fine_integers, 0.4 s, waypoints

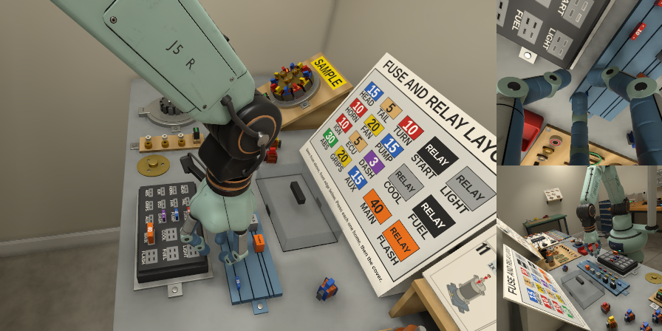R 395 120 69, -7 1 -100, 99 -9 -8, 20, tips 0 -18 146, 16 9 146, -15 9 146. Base. Camera 311 -172 520, 29 69 -66, 95 -31 9
39460,12002,6915,-22736,-20803,735,2014,0,-1817,14603,1596,854,14626,-1522,949,14642,0,0,0

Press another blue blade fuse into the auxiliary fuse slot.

42303,7749,5285,-22784,-20851,762,1898,0,-1714,14603,1496,847,14628,-1526,888,14638,7,1,-1
